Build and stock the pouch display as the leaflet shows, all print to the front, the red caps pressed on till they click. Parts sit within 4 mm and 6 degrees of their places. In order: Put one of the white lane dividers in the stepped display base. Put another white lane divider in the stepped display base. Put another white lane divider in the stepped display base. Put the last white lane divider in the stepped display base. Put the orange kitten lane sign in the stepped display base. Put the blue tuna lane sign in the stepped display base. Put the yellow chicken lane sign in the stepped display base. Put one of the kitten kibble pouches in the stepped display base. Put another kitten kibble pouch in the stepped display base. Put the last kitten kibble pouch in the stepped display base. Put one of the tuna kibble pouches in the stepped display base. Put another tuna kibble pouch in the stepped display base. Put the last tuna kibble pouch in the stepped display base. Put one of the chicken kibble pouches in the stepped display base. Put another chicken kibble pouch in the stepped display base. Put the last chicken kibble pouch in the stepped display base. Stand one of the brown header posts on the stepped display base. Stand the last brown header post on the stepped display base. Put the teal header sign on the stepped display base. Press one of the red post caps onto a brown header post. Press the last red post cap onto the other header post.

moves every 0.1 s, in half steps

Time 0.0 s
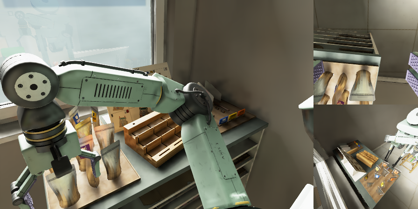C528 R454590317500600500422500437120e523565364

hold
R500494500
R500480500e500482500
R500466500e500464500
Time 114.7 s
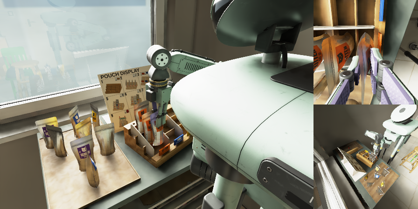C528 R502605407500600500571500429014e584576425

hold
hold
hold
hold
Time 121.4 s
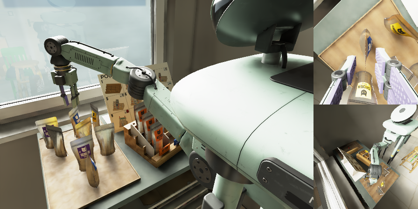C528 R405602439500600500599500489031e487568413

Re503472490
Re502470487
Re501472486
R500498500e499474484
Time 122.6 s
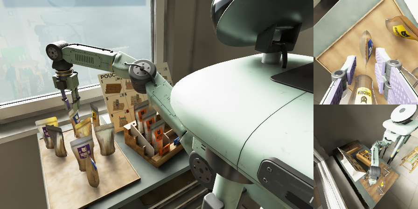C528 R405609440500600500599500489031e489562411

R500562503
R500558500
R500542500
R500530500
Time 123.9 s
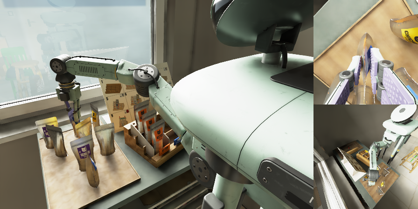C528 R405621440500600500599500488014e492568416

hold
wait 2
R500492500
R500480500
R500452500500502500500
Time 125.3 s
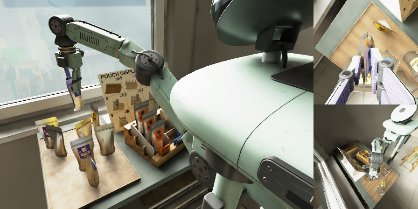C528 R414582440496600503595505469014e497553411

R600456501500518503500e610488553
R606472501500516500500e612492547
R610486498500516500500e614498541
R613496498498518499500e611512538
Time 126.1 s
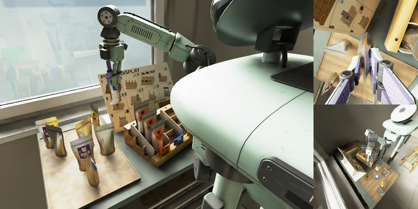C528 R458576440495600506584508447014e543553425

R610514498497518498500e605510495
R612518500494518495500e600514491
R610524498492516494500e594518487
R609528500492516494500e593522484
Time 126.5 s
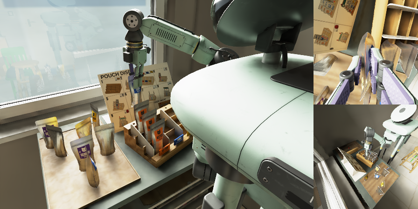C528 R481580440497600504577505437014e564555424

R604534499491516496500e589528483
R590542499492514497500e579532483
R567548499495508496500e565520478
R538546498e543510482
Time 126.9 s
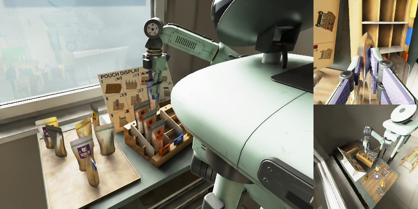C528 R499588440499600501571501430014e581560420

R516536499
R503520500500500500500
hold
hold
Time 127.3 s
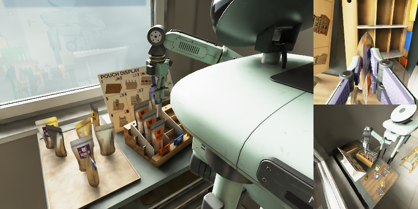C528 R501593440500600500571501430014e584562419

hold
hold
R499510502499500502500
R499520502
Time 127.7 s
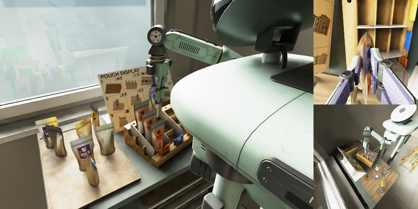C528 R501593440499600500571501430014e584562419

R499532502500500503500
R500538500500498503500
R500538500e513518502
R500534500
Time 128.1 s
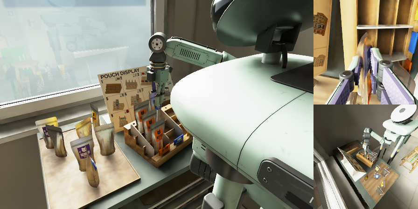C528 R501600440498600500571502430014e586567420

R500524500
R500516500500500500517
R500508500
hold
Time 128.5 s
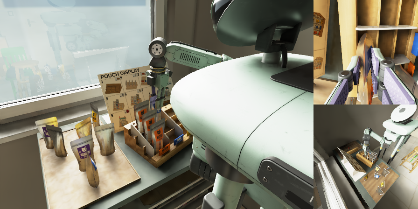C528 R501604440498600500572502430019e587568421

R500500500
hold
hold
R500498500
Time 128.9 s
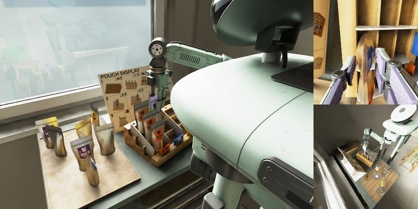C528 R501604440498600500572502430031e587568421

R500492500500502500500
R500484500500502497500
R500482500
R498484499500502497500
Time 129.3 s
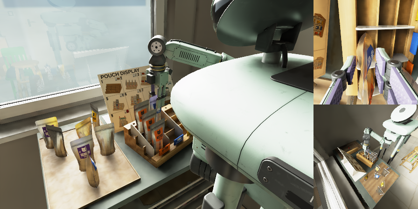C528 R501602440499600500571501429031e586567421

R500490500
R500496500
hold
hold
hold
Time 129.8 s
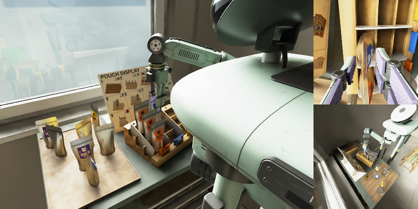C528 R501601440500600500570500429031e585566421

R500508500
R498514499e501500498
R497518500500502500500
R497516500
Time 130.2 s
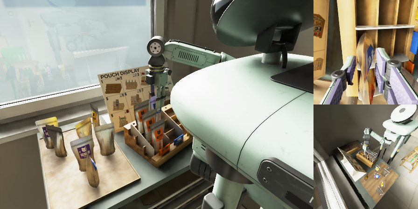C528 R500603440500600500570500428031e585566420

R497510500
hold
R500500500
R501500498500500500482
hold
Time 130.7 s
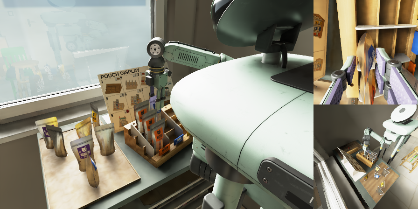C528 R500604440500600500570500428031e585567421

R500500500
hold
hold
hold
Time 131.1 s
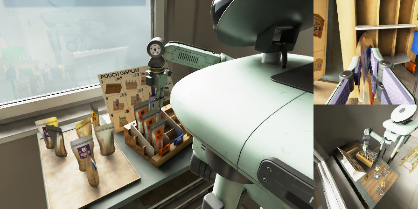C528 R500604440500600500570500428014e585567421

hold
R502496501
R503494502500498500500
R503498502
R502504501500498500517
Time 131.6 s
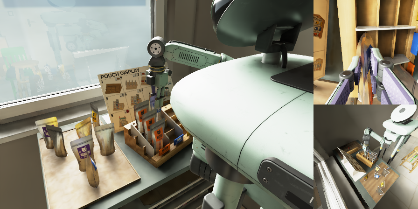C528 R501604441500600500570500429014e585567421

hold
hold
hold
hold
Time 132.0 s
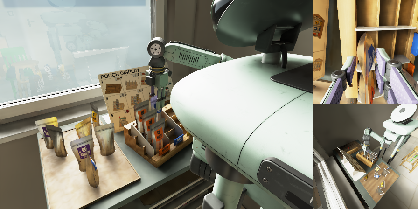C528 R501604441500600500571500429031e586567421

hold
hold
R501492498
R501484498
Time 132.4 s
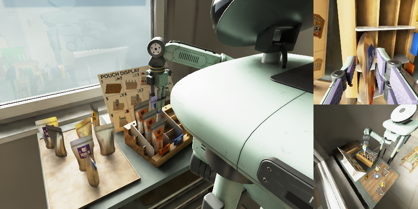C528 R501603440500600500571500429031e586567421

R501482498
R501486498
hold
hold
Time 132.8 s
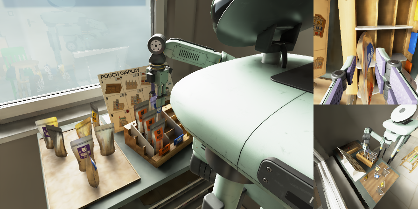C528 R501601440500600500571500429031e585566421

R502500501
hold
hold
hold
R498492499
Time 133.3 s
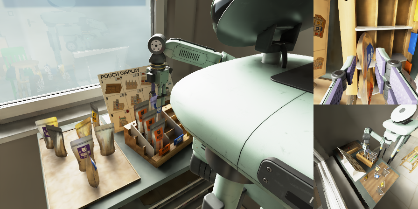C528 R501601440500600500571500429031e585566420

R498484499e495486496
R500468500e493478492
R498454499500498500500
R489434487500488500500
